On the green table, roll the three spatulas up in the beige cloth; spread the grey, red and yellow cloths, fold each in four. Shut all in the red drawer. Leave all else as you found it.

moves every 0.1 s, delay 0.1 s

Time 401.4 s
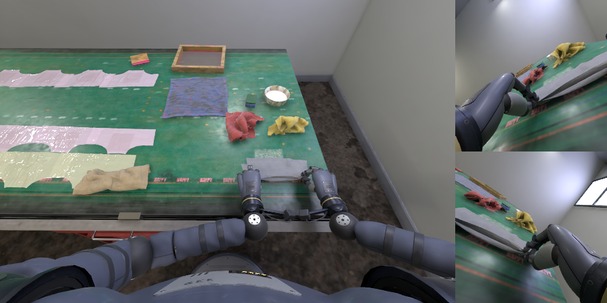C555 R572657333493581559505442581000t517538624i524552626m506551626r490543556l478542551e629589245 L522657333505581559504559419000t513459624i525451625m506445624r490457556l478458551e441630266 E500555

hold
Rt500517493i497491496m500492495r500500501l500500501 Lt504482493i497508497m500507497r500500501
Rt499504498i499502499m500503498r500499504l501498502 Lt503497498i499496500m500498499r500501502l500501501
R501499500t498489501i500514501m500515500r500497508l501497505 L500499501500501500500t503513500i500482501m500488500r500501505l501501504
Rt498484501i500515500m500517500r500498505l501498507 Lt503519501i500483500m500485501r500502505l501502505
Rt498483501i500516500m500516501 Lt501519501i500482499m500487501r500501504l500501504
R499499499t500491500m500508500r500500502 L500499500t500510501i499490499m500494501
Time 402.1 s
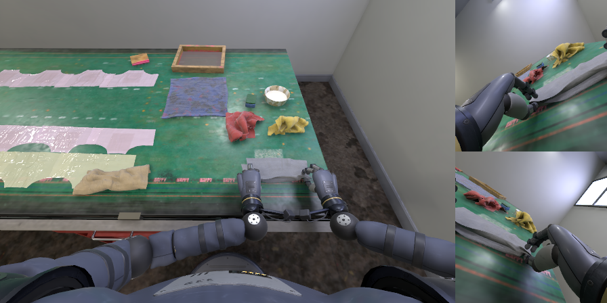C555 R573657333493581559505442581018t515531624i524563626m506564625r490540562l479539556e629588245 L522657333506581559504559419017t515469624i524438627m506434625r490458560l479460555e441630266 E500555

Rt500497500i500504500m500503500l500500502 Lt500503500r500500502l500500502
R500499500r500500502 L500499500r500500502
R500499500501500500500r500500502 L500499500r500500502
L500499500r500500502l501500501
hold
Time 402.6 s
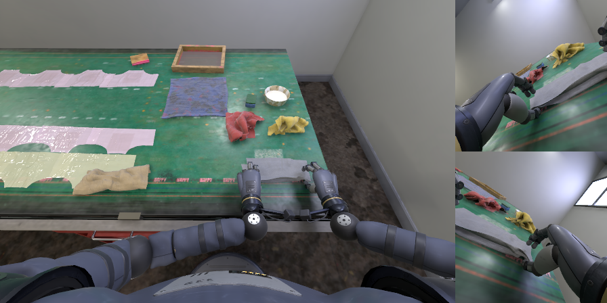C555 R573656333493580559505441581035t515522624i524571626m506572625r490540565l479539560e629588244 L522657333506581559504559419035t515478624i523428626m506428625r490459564l478460558e441630266 E500555

Lr500501501
Lr500501501l500501501
hold
R500500500
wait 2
Re502496508
Re503492514
Re503491515
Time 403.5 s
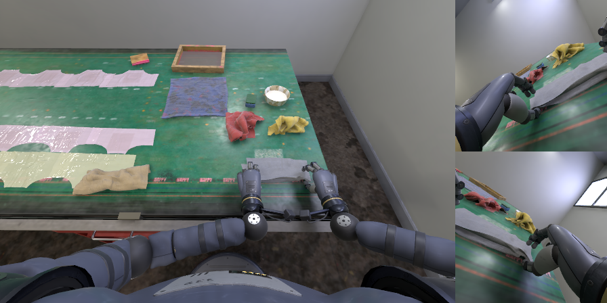C555 R573656333493580559505441580035t515522624i524571626m506572625r490540566l479539560e630586248 L522656333506581559504559419035t515478624i523428626m506428625r490460566l479461559e441630266 E500555

Re502491515
Re501492514
Re501492514
Re501492514
Re500492514
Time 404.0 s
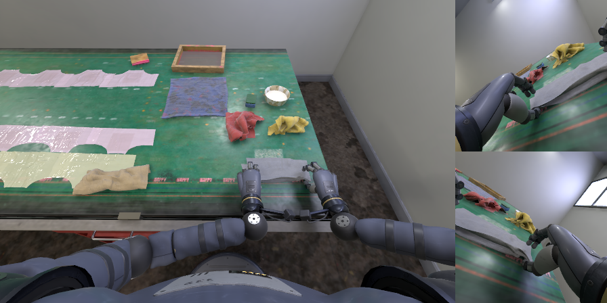C555 R573656333493580559505441580035t515522624i524571626m506572625r490540566l479539560e630583254 L522656333506581559504559419035t515478624i523428626m506428625r490460566l479461559e441630266 E500555

Re500492514
Re499493515
Re499492515
Re498492515
R500499497499500500500e500492510 L499498497
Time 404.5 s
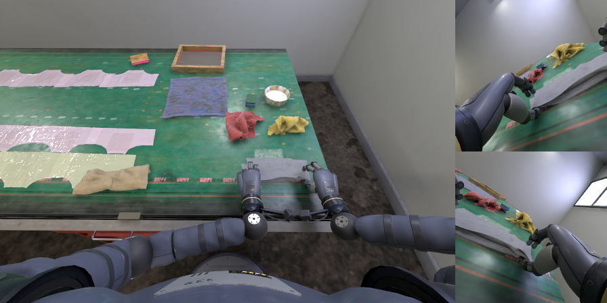C555 R573656333493580559505441580035t515522624i524571626m506572625r490540566l479539560e630579262 L522656333506581559504559419035t515478624i523428626m506428625r490460566l479461559e441630266 E500555

R501495490498500500500e503492499 L498495490499501500500
R503491486497500500500e506489491 L497491485498501500500
R503487486497500500500 L496487485497500499500
R504485491496498500500 L496485491496502500500
R505485499494495500500 L495485499495505501500e489498507
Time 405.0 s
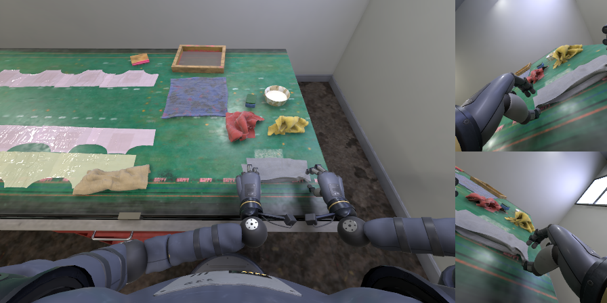C555 R574651327493583555504446584035t515522624i524571626m506572625r490540566l479539560e633571260 L521651328507583555502555417035t515478624i523428626m506428625r490460566l479461559e438631264 E500555

R506485505494492499500 L494485504494508501500e484496512
R506484507494489499500 L493484507494510500500e480493514
R506484508494486499500 L493484508494513501500
R506485508494484498500 L494485508493516502500
R506486508494483497500 L494486509493517502500
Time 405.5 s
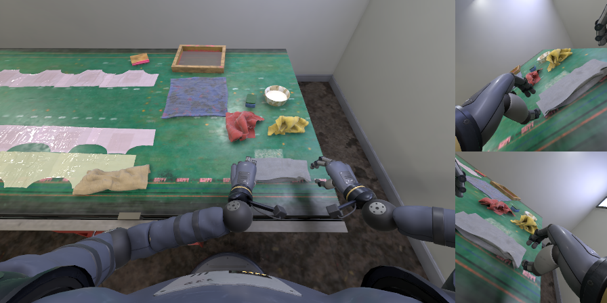C555 R577644330485589543486455588035t515522624i524571626m506572625r490540566l479539560e636561251 L518644330515589544485546412035t515478624i523428626m506428625r490460566l479461559e430628270 E500555

R505488509494483497500 L495488510494517502500
R503491510494483497500 L496491510495517502500
R502494510495484497500 L497494510495516503500
R501496509496485497500 L498497510495515503500e483479524
R500498508496486497500 L500499509495514503500e486479523
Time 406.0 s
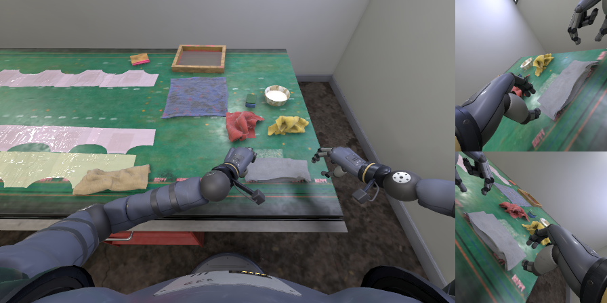C555 R579639335479594527454467582035t515522624i524571626m506572625r490540566l479539560e637556248 L516638335522594527453534419035t515478624i523428626m506428625r490460566l479461559e416616285 E500555

R499499509496486497500 L500500509496513503500e489480521
R499500509496487497500 L500500509496513503500e491480519
R499501508496487496500 L501501509496514503500
R499500509497487496500 L502501509497514503500
R498501509498486496500 L502501509497513504500
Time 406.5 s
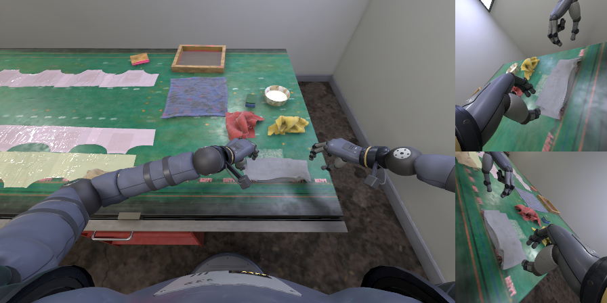C555 R579639339480597515434475571035t515522624i524571626m506572625r490540566l479539560e636556255 L517639339521597516433526430035t515478624i523428626m506428625r490460566l479461559e412607294 E500555

R497502509498486496500 L503501509497513504500
R497503509498487496500 L503502510497514504500
R497503510498487496500 L503503510498514504500
R496504509498486496500 L504504510498514503500
R495505509498486496500 L505505510498514504500
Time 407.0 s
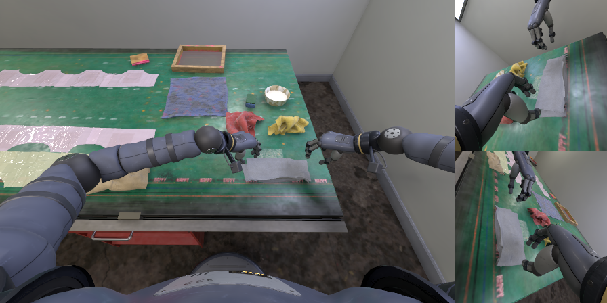C555 R577640343484599507416483552035t515522624i524571626m506572625r490540566l479539560e633557266 L518640344516598506415517450035t515478624i523428626m506428625r490460566l479461559e413596304 E500555

R495506509499487496500 L505505510499513504500
R495507509499487496500 L506507510499513504500
R494508509499486496500 L506509510499514504500
R493510510500486496500 L507509511500514503500
R492511510500487496500 L508511511500514503500
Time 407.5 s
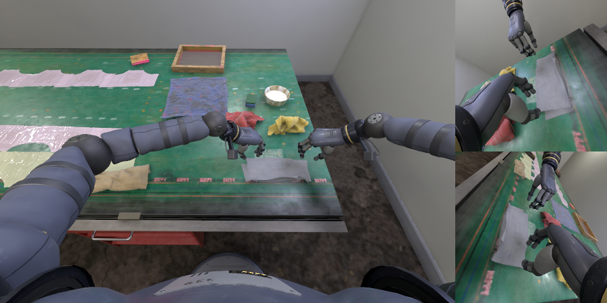C555 R574645349492600501404492525035t515522624i524571626m506572625r490540566l479539560e626560282 L522645351509600501403509476035t515478624i523428626m506428625r490460566l479461559e423588312 E500555

R492512510500487496500 L509512511500514504500
R493512509500487497500 L508511510500513503500
R494511507500490498500 L507510508501510502500
R495507505500493498500 L505508505501507501500
R498503502
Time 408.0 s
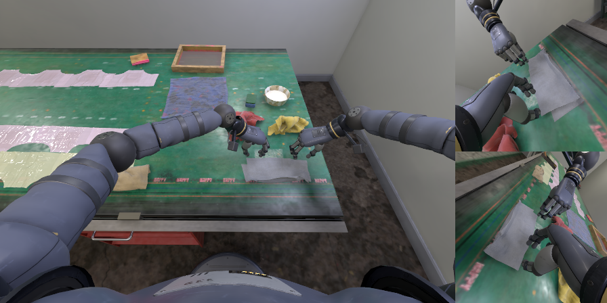C555 R571651353496600500400496506035t515522624i524571626m506572625r490540566l479539560e619563290 L525650355504600499400504496035t515478624i523428626m506428625r490460566l479461559e434589314 E500555

hold
hold
hold
R499503500t500498500i500502500m500502500 L500503500t500502500i500498500m500498500
R499506500 L501506500500500501500e503499501
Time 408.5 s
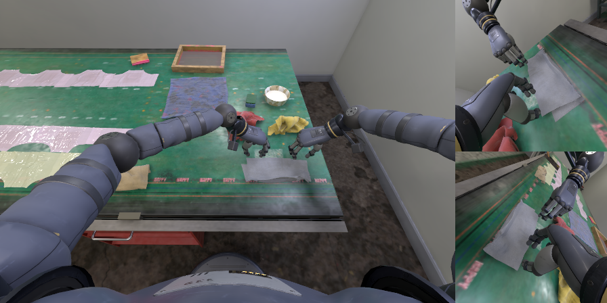C555 R571652353497600500400497504035t515522624i524572626m506572625r490540566l479539560e618564292 L526651356504600500400504497036t515478624i523428626m506428625r490460566l479461559e436589314 E500555

R499509500501500501500e497502503 L502510500e505500500
R499511500e497504502 L502511500
R499512500 L502513499
R499512499 L502512499501500500500
R500510500 L501510499
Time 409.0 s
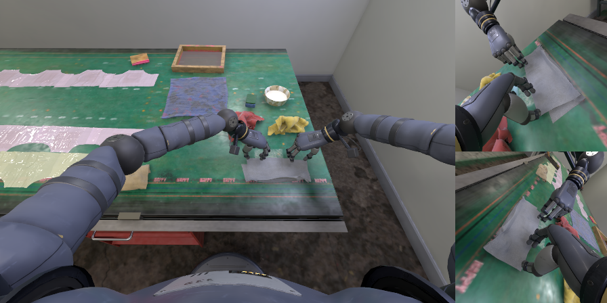C555 R570657353496600500400496504038t515520624i524573626m506574625r490540566l479539560e616566293 L527657355503600500400503497039t515480624i523426626m506426626r490460566l479461559e438590313 E500555

R500507500 L500508500
hold
R499501500
hold
R500500499
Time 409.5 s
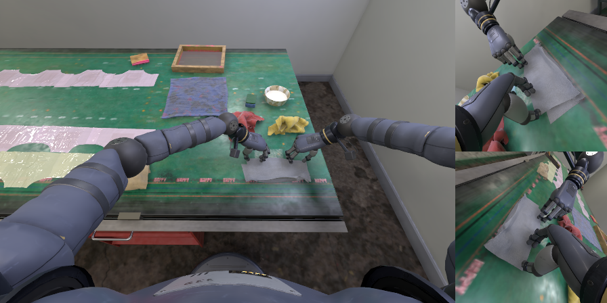C555 R570660353496600501400496504038t515520624i524573626m506574625r490540566l479539560e615568294 L527660355503600500400503497039t515480624i523426626m506426626r490460566l479461559e439592313 E500555

L500500500
R500501500 L500501500
R500502500 L501502500
R500503500 L500502500
R500504500 L500503500t500499500
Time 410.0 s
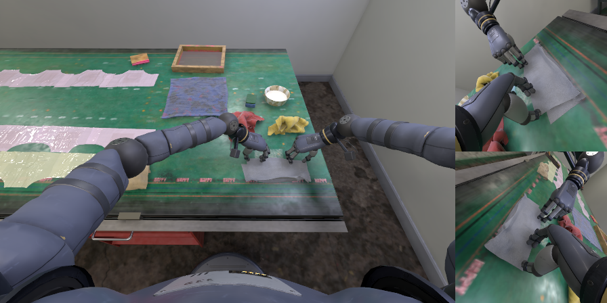C555 R570660354496600501400496504038t515520624i524573626m506574625r490540566l479539560e615569294 L527660356503600500400503497039t515480624i523426626m506426626r490460566l479461559e440592313 E500555

hold
L500504500
R500504500
R500505500
Rt500501501
Ri499501500
Lt501498500
Rt500501500
Rt500506500i500495500m500496500 Lt501495500i500505500m500505500
R499505500t500512500i501488500m500488500 L501505500t500488500i500512500m500512500
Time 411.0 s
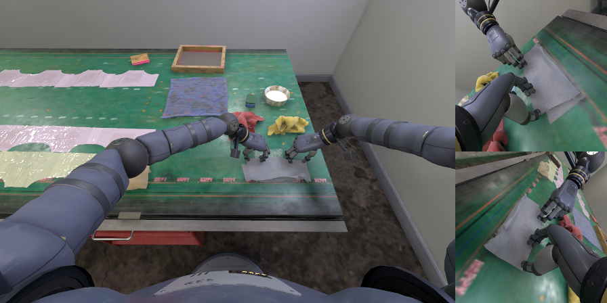C555 R570660354497600501400497504039t515520625i523574626m506574625r490540566l479539560e615569295 L527660356503600501400503497039t515480624i523426626m506426626r490460566l479461559e440592313 E500555

R498505500t500510498i500496499m500497499r500500499l500500499 L503505500t501492499i500504499m500504499r500500499
R497505500t501522495i499493498m500493498r500500497l500500497 L504505500t502481496i499507498m500506497r500500497l501499498
R495505500t502530491i499490497m500491496l501500497 L505505501t503471492i499509497m500509496
R495504500i499490498r500500497 L505504501r500500497l501500497
R497503500t501512496r500500497l501501497 L505502500t501484495r500500497l500500498
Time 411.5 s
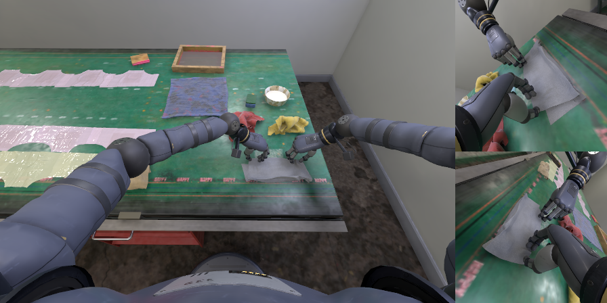C555 R569660354497600501400497504010t516537622i523562624m506562623r490540563l479539557e615569295 L528660356502600501400502497015t515468623i523438624m506438623r490460564l479460558e442592313 E500555

R499503500i499496499m499497500 L503501500t500495498i500504499m500503499r500500497l500500498
R498503500r500500497l500500498 L503502500r500500497l500500498
R497504500t500503499m500498500r500500497l500500498 L503503500t500495499m500503500r500500497l501499498
R496504500t500501501i500497500m500499500l500500498 L503503500t500496500i500503500l500499498
Rt500499502i500499501m500500501r500501498l500501498 L503503500t500498500m500502500r500499498l500499498
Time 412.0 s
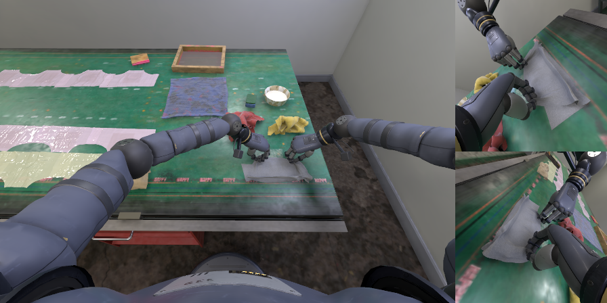C555 R568661354496600501400496504000t516545619i523558623m506557622r491540559l479540554e615569295 L530661356503600500400503497000t516457620i523443623m506443622r490460559l479460554e443593313 E500555

R499504500t500497502i500500501m500501501 Lt500499501i500501501m500501501l500500498
Rt500497502i501501501r499501499l500501499 Lt500501501i500500501m500500501r500499498l500499498
Rt500496502i501502501m500501501r499502500l500501500 Lt500503502i500498501m500499501r499499499
Rr499501502l500500501 Lt500502501i500499501r499499500l500500501
R499505500t501504499i500499500m500497499r500500502l500500502 L501504500t501495499i500502500m500503499r500499502
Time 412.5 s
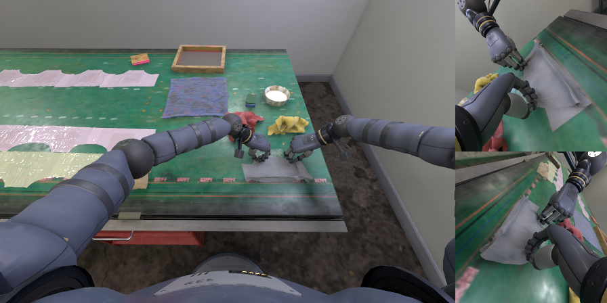C555 R567661354496600501400496504000t516542622i523556624m506558624r490542557l478541552e614569295 L531661356504600500400504497000t515459622i523445624m506443624r490459557l478459551e444593313 E500555

Rt501511496i499495498m500493497r500500501l500500501 Lt502488495i499506498m499507497r500499501
R498505500t502514494i499494498m500493497r500501499l500500499 L502505500t502486495i499506498m499507497r500499499l500500499
Rm500494498r500501498l500501498 L503505500m499507497l500499499
R497505500r500501498 L503504500i499506498l500499499
R497505500i499493498 L503504500t502485494i499506498
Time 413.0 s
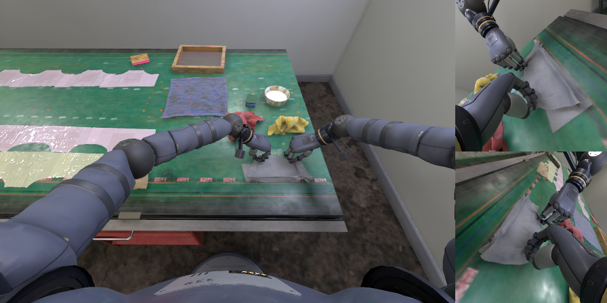C555 R567661354496600501400496504000t516543622i523556624m506554622r490543558l478541552e614569296 L531661356503600501400503497000t515459622i523446624m506446623r490457557l478459552e445593313 E500555

Rt501514495r500500499 Lr500499499
R498504499r500500499 L502504500
Rt502515494m500497499
Ri498492497 Lt502484494
R500505500t503514494m500497499
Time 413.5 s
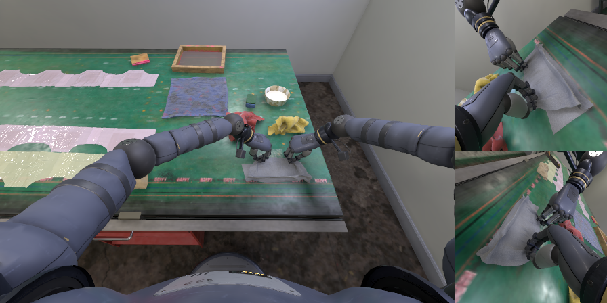C555 R566660354496600501400496504000t514544622i523555624m506551622r490543556l478542551e614569296 L532661356503600501400503497000t515459622i523447624m505446623r490457556l478458551e445593313 E500555

Li499506498m500506498l501500499
R500505500
hold
Lt502483493i498507497m500507497
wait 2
R500504500 L501503500
R500502500 L501501500
R500500500 L501499500
R500498499 L501496500
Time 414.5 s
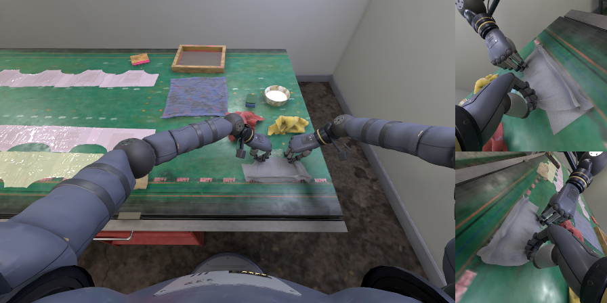C555 R566660354496600501400496504000t514544622i523555624m506550622r490543556l478542551e614569295 L532660356503600500400503497000t514459623i523447624m506448623r490457556l478458551e445593313 E500555

R500495499 L500494499
R500493499 L500494499
R500493499 L499494499
R500494499 L499493499
R499494499 L499493499
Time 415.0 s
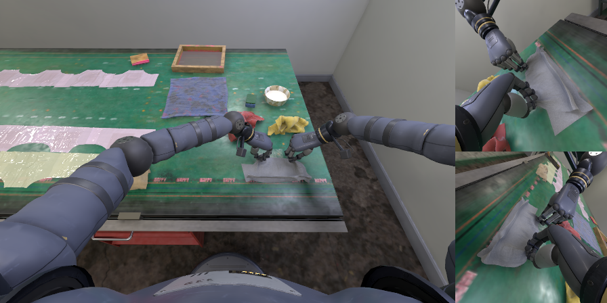C555 R566657353496600501400496504000t515545622i523555624m506551622r490543556l478542551e615567295 L532657355503600500400503497000t514459623i523447624m506448623r490457556l478458551e443592313 E500555

R499494499 L500494498
R500494499 L500494498
R500494498 L499494498
R499494498 L499494498
R499494499 L499495497
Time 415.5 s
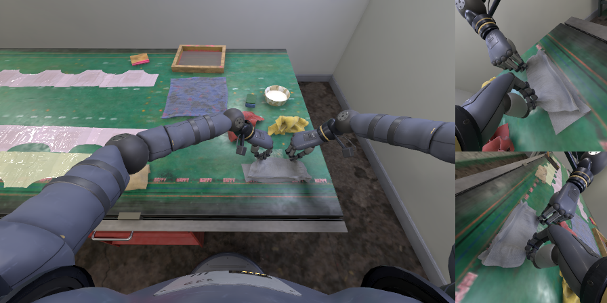C555 R565654352496600501400496504000t515545622i523555624m506551622r490543556l478542551e616565294 L531654354503600500400503497000t514459623i523447624m506448623r490457556l478458551e441590314 E500555

R499495499 L498496498
R499496499 L499496499
hold
hold
hold
